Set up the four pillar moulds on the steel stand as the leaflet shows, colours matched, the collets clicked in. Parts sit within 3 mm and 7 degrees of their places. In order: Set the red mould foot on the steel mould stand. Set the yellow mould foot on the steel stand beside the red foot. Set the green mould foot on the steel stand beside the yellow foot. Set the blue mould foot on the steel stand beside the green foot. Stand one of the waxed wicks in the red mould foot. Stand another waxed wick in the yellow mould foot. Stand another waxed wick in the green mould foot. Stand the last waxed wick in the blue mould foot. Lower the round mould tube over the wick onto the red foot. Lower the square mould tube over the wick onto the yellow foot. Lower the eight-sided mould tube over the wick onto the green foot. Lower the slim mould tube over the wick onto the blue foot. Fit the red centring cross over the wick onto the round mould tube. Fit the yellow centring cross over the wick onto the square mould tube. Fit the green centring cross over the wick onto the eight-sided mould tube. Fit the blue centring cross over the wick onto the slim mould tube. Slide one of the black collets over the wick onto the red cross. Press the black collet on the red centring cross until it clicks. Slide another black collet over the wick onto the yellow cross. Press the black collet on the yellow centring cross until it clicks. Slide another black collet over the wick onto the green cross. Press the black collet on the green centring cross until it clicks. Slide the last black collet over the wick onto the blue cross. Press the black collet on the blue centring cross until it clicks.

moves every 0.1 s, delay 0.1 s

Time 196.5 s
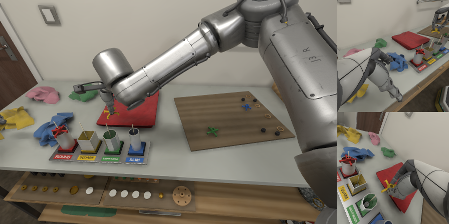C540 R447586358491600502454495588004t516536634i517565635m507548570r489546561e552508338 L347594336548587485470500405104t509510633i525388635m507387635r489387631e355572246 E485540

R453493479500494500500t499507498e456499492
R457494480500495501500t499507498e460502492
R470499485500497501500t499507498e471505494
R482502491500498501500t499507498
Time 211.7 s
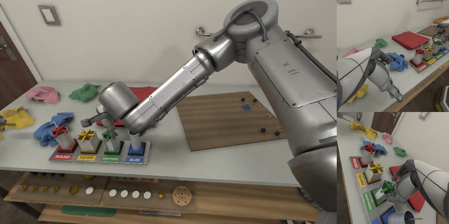C540 R448602347491600501442494581030t513519634i516583636m507547580r489543571e549518342 L347594336548587485470500405104t509510633i525388635m507387635r489387631e355572246 E485540

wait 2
R501498499
R501491499
R501482499
R501475499
R503473500e503479493
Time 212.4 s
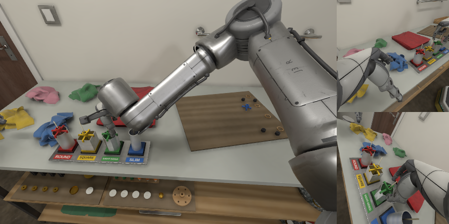C540 R448599347491600501442494581030t513519634i516583636m507547580r489544571e550516341 L347594336548587485470500405104t509510633i525388635m507387635r489387631e355572246 E485540

R508478504
R515485508500502500500
R528492516500506500500
R539497523500509500500e530499499
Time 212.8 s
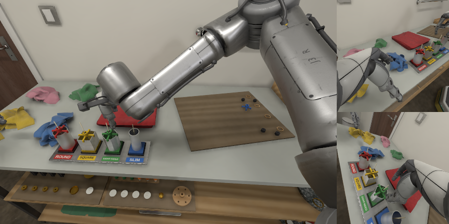C540 R451590349491600501443494582030t513519634i516583636m507547580r489544571e554509339 L347594336548587486470500405104t509510633i525388635m507387635r489387631e355572246 E485540

R546501527500512500500e533501498
R547504528500514500500e532503498
R548506528500516500500e530505498
R548507529500517499500e528506498
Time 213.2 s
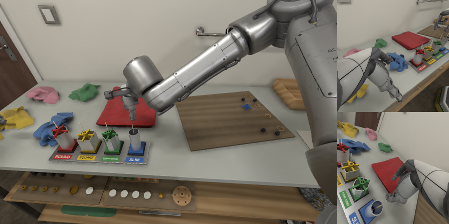C540 R469590360490600502457494590030t513519634i517583636m507547580r489544571e569508338 L347594336548587485470500405104t509510633i525388635m507387635r489387631e354572246 E485540

R548507528500518499500e525506497
R547508527500519500500e523505496
R546507526500519500500
R546507525501519499500
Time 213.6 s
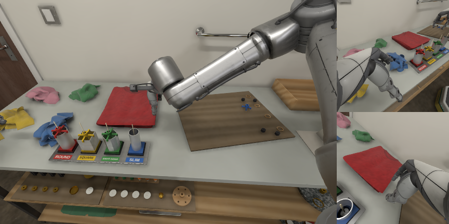C540 R489594373491600504483494598030t513519634i517583636m507547580r489544571e581511336 L347594336548587486470500404104t509510633i525388635m507387635r489387631e354572246 E485540

R545507523501519499500
R544507521500519499500e513504497
R544506520500519500500e511501496
R544506519501519500500
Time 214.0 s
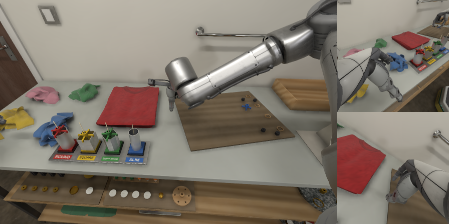C540 R508597383493600506511494599030t513519634i517583636m507547580r489544571e590513334 L347594336548587486470500404104t509510633i525388635m507387635r489387631e354572246 E485540

R544507518501520499500
R544507517500519499500
R544507516500519500500e509503497
R545506515500519500500
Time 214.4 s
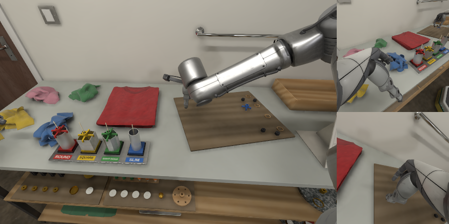C540 R527600392495600508539494592030t513519634i517583636m507547580r489544571e596515332 L347594336548587486470500404104t509510633i525388635m507387635r489387631e354572246 E485540

R546506515500519499500
R547507514500519499500
R547508513500519499500e507505498
R549507513500520500500e506505498
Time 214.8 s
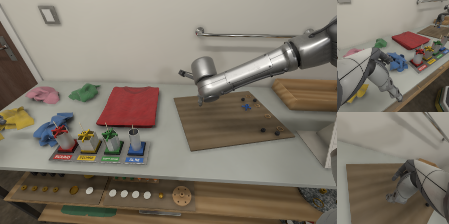C540 R546603398498600509563494577030t513519634i517583636m507547580r489544571e601517330 L347594336548587486470500404104t509510633i525388635m507387635r489387631e354572246 E485540

R551507512501520500500e508507498
R553507511501519499500e508508498
R555507511500518499500e507507498
R554508511500517499500
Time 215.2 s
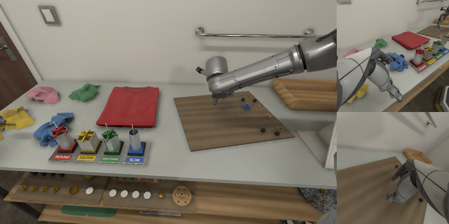C540 R568607404501600509583494556030t513519634i517583636m507547580r489544571e606519328 L347594336548587486470500404104t509510633i525388635m507387635r489387631e354572246 E485540

R554508511500516500500
R554508511500515500500
R552507511501513499500e503510501
R546506510501510499500e501509502
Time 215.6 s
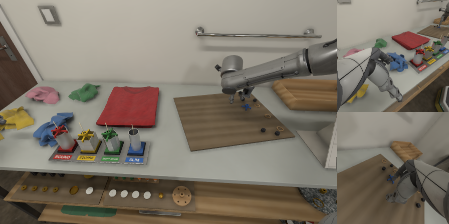C540 R592611409502600508594495534030t513519634i517583636m507547580r489544571e610523327 L347594336548587486470500404104t509510633i525388635m507387635r489387631e354572246 E485540

R535504507500507499500e500508502
R523502504501504500500e499506503
R511501501501502500500
hold
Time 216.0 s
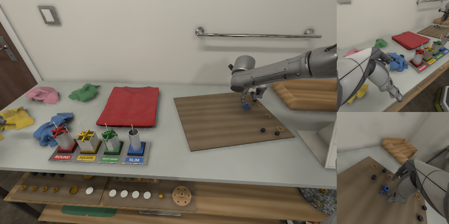C540 R607613413504600508597495523030t513519634i517583636m507547580r489544571e611526326 L347594336548587486470500404104t509510633i525388635m507387635r489387631e354572246 E485540

hold
hold
hold
R500499499
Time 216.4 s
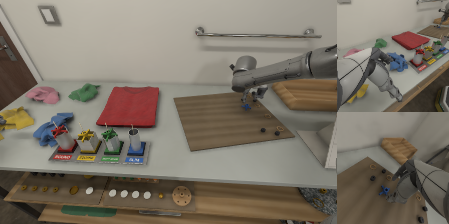C540 R608613413504600508597494522030t513519634i517583636m507547580r489544571e611526326 L347594336548587485470500404104t509510633i525388635m507387635r489387631e354572246 E485540

R499499499
hold
hold
hold
R501509499t501504500i500495500
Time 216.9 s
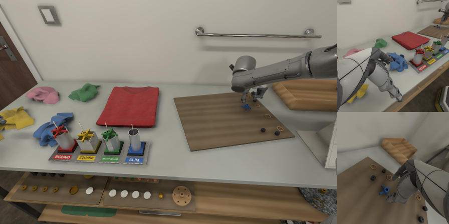C540 R607613413504600508597494522030t513519634i517583636m507547580r489544571e611526326 L347594336548587485470500405104t509510633i525388635m507387635r489387631e354572246 E485540

R501518500t501507500i500492500
R501520500t502510500i500489500
R500517499500500499500t502511500i500489500
R501509499t502511500i500489500
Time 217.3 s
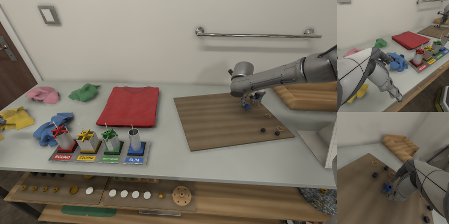C540 R608620413504600508597494522017t515527634i517573636m507547580r489544571e610529328 L347594336548587485470500404104t509510633i525388635m507387635r489387631e354572246 E485540

R501503499t502510500
Rt501503500i501493499
Ri501496499
Rt500504498i501492497m500500498r500500499
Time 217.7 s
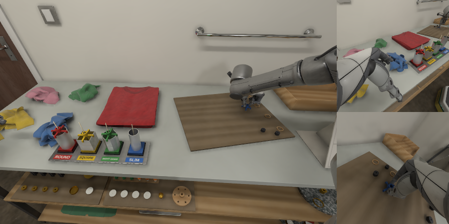C540 R608622413505600508597493522005t516535635i517565636m507547580r489544571e609531329 L347594336548587486470500405104t509510633i525388635m507387635r489387631e354572246 E485540

Rt501507497i501492497m500500496r500500497
Rt501508498
Rt501508498i501494499m500500497r500500497
R500498499t501508498m500500497r500500497
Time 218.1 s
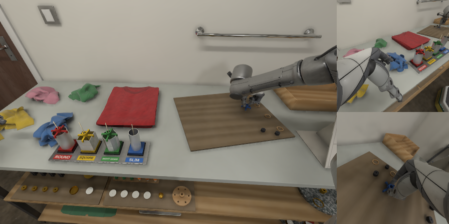C540 R608622413505600508597493522004t516535634i517563635m507547577r489544568e609531329 L347594336548587485470500404104t509510633i525388635m507387635r489387631e354572246 E485540

R500493499t501508498i501493498m500500497r500500497
R499487498t501507498m500500497r500500497
R491486496500498500500t501507498m500500497r500501497
R479488493500496501500e496490500
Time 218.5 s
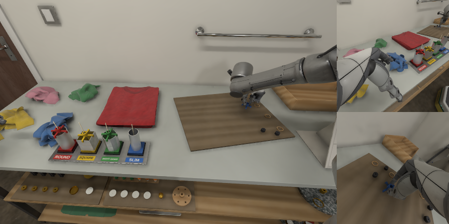C540 R607619413505600508597493522004t516535634i517564636m507547573r489544565e610530328 L347594336548587485470500405104t509510633i525388635m507387635r489387631e354572246 E485540

R465488490500492501500t501507498m500501497r500501498
R455486487500488500500
R450486485500485500500
R448487485500483500500e493490502
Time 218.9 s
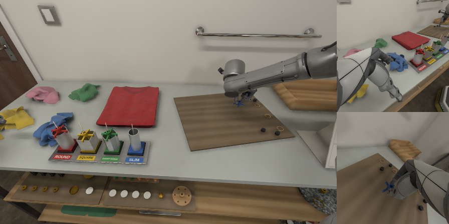C540 R591613408503600509593493536005t516535634i517563636m507548570r489545562e610525327 L347594336548587485470500405104t509510633i525388635m507387635r489387631e354572246 E485540

R449488485499482500500e491489503
R450488486499481500500e491491503
R453489486500481501500e492493503
R455489485500481501500
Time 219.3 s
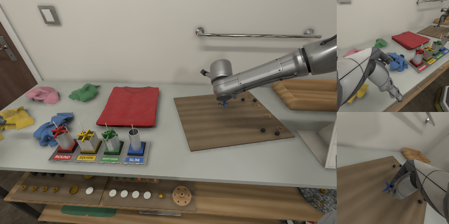C540 R569608402502600510580493560005t516535634i517563636m507548570r489545562e607520327 L347594336548587485470500405104t509510633i525388635m507387635r489387631e354572246 E485540

R458490485499481501500
R459490485499481501500
R460490484500481501500e491495503
R461490483500481500500e492493502
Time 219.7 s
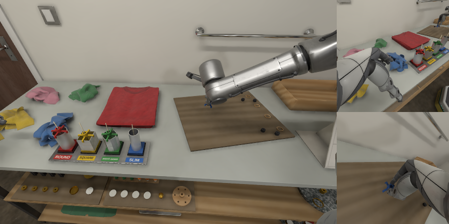C540 R550604396498600509560493580005t516535634i517563636m507548570r489545562e605518328 L347594336548587485470500405104t509510633i525388635m507387635r489387631e354572246 E485540

R462491482500481500500e492495503
R463490482500481501500e493496503
R464490481500481501500e494495502
R464491480500481501500e492496503
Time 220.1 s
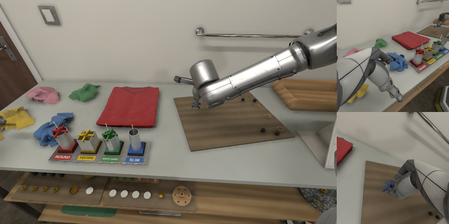C540 R533600389496600509535493593005t516535634i517563636m507548570r489545562e602515328 L347594336548587485470500405104t509510633i525388635m507387635r489387631e354572246 E485540

R464491479499481501500e491496503
R464490478499481500500e492495503
R464490477500481500500e489496504
R463489475500481501500e489495504
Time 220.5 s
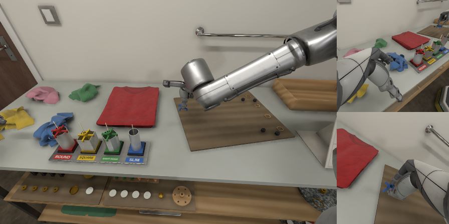C540 R517596380494600507507493600005t516535634i517563636m507548570r489545562e599512329 L347594336548587485470500405104t509510633i525388635m507387635r489387631e354572246 E485540

R463489473500481501500e488495504
R464490472500481501500e486494504
R462489470499481501500
R460488468499481500500
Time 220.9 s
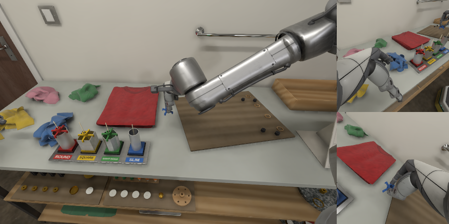C540 R500592368492600505479493597005t516535634i517563636m507548570r489545562e594510331 L347594336548587485470500405104t509510633i525388635m507387635r489387631e354572246 E485540

R458488467500482500500
R458488467500483501500e472491506
R461488469500486501500e470489504
R465489471500488501500
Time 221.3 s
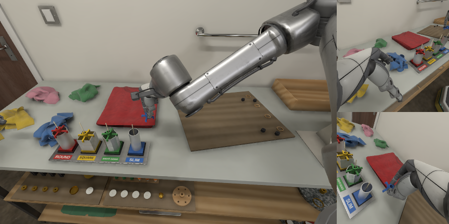C540 R482587354491600503454493589005t516535634i517563636m507548570r489545562e583506333 L347594336548587485470500405104t509510633i525388635m507387635r489387631e354572246 E485540

R474492478499492501500
R484494486499495501500
R493497493
hold
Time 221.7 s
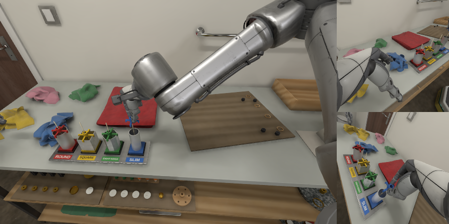C540 R471584346491600502445493583005t516535634i517563636m507548570r489545562e574503334 L347594336548587485470500405104t509510633i525388635m507387635r489387631e355572246 E485540

hold
hold
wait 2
R502499500
hold
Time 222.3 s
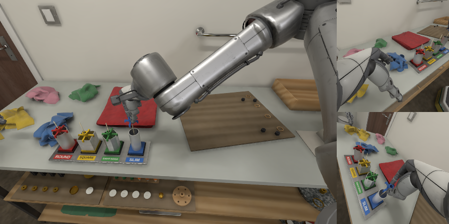C540 R471584346490600501445493583005t516535634i517563636m507548570r489545562e574503335 L347594336548587485470500405104t509510633i525388635m507387635r489387631e354572246 E485540

hold
hold
R502505499
R502511498500499500500
R502518499500498500500
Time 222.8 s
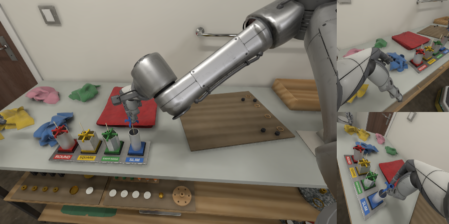C540 R471585346490600501445493583005t516535634i517563636m507548570r489545562e574504335 L347594336548587486470500405104t509510633i525388635m507387635r489387631e354572246 E485540

R501523500500498500500e495517508
R501521500
R501516499501499500500
R501511499
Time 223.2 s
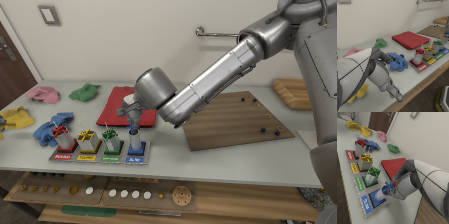C540 R471594346491600501443494582005t516535634i517563636m507548570r489545562e573510338 L347594336548587485470500404104t509510633i525388635m507387635r489387631e354572246 E485540

R501507499500499500500
R501503499
hold
hold
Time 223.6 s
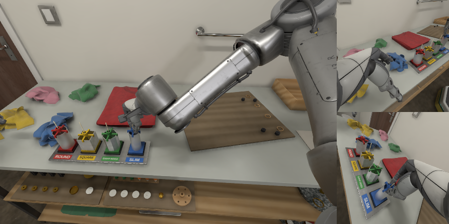C540 R471597346491600501442494581005t516535634i517563636m507548570r489545562e572513339 L347594336548587486470500404104t509510633i525388635m507387635r489387631e354572246 E485540

hold
Rt501504499i500497499
Rt500501500i500499500
Rt500499500i500501500
hold
Rt500499500i500501500
Rt500499500i500501500
Rt499495500i499505500m500500501
Rt499493500i499509500m500501503r500499504
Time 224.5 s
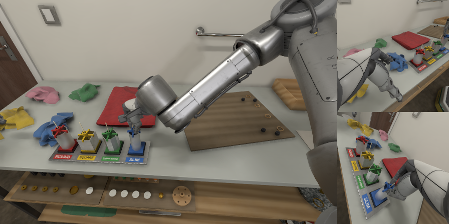C540 R471597346491600501442494581008t516533634i517566636m507548570r489545562e572513339 L347594336548587485470500405104t509510633i525388635m507387635r489387631e354572246 E485540

Rm500501504r500499506
Rt500498500m500499507r500499506
Rm499499504r500500505
hold
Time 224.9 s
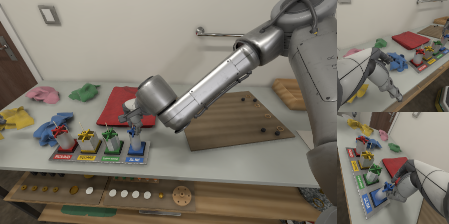C540 R471597346491600501442494581018t515527634i516574636m507548576r489544568e572513339 L347594336548587485470500405104t509510633i525388635m507387635r489387631e354572246 E485540

R501495499m500500502r500500502
R501488499
R502479499m500500502
R502471499m500500502e503477490
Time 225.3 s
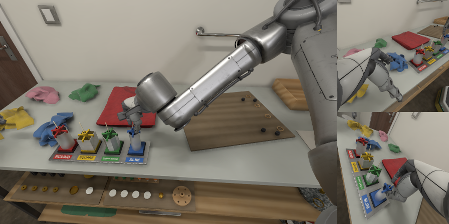C540 R471594346491600501442494581018t515527634i516575636m507547578r489544571e573512338 L347594336548587485470500405104t509510633i525388635m507387635r489387631e354572246 E485540

R501472499e503477490
R501480499e501485493
R501489500
hold
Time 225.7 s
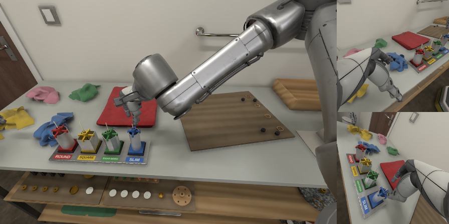C540 R471585346491600501442494581018t515527634i516575636m507547580r489544571e574503335 L347594336548587486470500404104t509510633i525388635m507387635r489387631e354572246 E485540

hold
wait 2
Rt500499500i500501500m500500501
Rt498491502i501511502m499501513
Rt496478502i503523502m498511534
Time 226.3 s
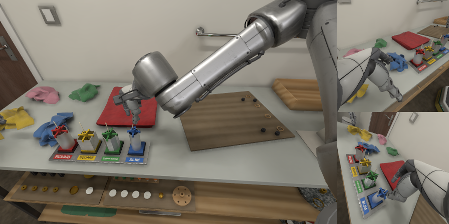C540 R471584346491600501442494581019t515527634i516576636m507547581r489544571e574503334 L347594336548587486470500405104t509510633i525388635m507387635r489387631e354572246 E485540

Rt495469499i507531499m497538549
Rt496473497i506524497m500556539
Ri506515497m502546520
Rm502529504
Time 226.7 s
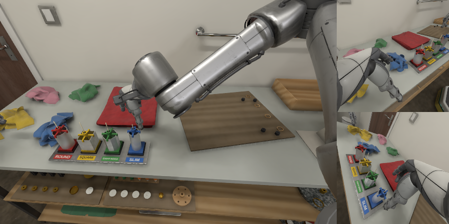C540 R471584346491600501442494581090t509494634i523609636m505592634r489544571e574503334 L347594336548587485470500405104t509510633i525388635m507387635r489387631e354572246 E485540

Rm501514500
Rt500499500
hold
R505500501t501506501i500496501m500495500
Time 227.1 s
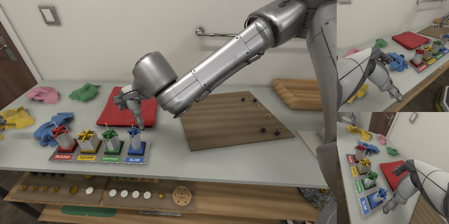C540 R471584346491600501442494581104t509490633i525613635m507612635r489544571e574503334 L347594336548587485470500405104t509510633i525388635m507387635r489387631e354572246 E485540

R512501506500501500500t501510501i500492501m500491500
R523504512500503501500t502511500i500490500m500489500
R534507519500505501500t502510500i500490500m500489500
R543508524500506500500t502509500i500491500m500489500e534508493
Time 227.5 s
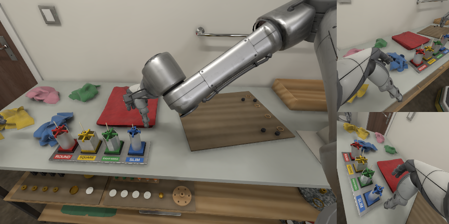C540 R478586350490600502444493583085t510501634i525603636m507602635r489544571e580504334 L347594336548587486470500404104t509510633i525388635m507387635r489387631e355572246 E485540

R547509526500507499500t502510500i500490500m500489500e535507490
R547509527500508500500t502510500i500489500m500489500e535509489
R548510528500509500500t502510500i500490500m500490500e533511488
R548510528500510500500t501503500i500496500m500495500e532509487
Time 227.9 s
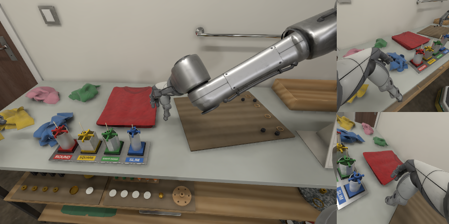C540 R497590362491600502454494589059t512513634i525590636m506588635r489544571e596508329 L347594336548587486470500404104t509510633i525388635m507387635r489387631e354572246 E485540

R549511528499511499500t500503500i500496500m500496500
R549510528500511499500t500499500i500499500m500499500
R548509527500512500500t500504500i500497500m500497500r500500499
R548509527500512500500t500501500m500499500r500500501e518507489
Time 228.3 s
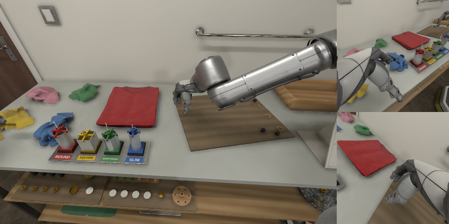C540 R518595374492600503469495595052t513516634i525585636m506583635r489544571e609512323 L347594336548587486470500404104t509510633i525388635m507387635r489387631e354572246 E485540

R548510528500512499500i500499500e515505490
R548510528500512499500t500501500i500499500r500500501e512506492
R548510528500513500500e513507492
R548510528500513500500e510507494
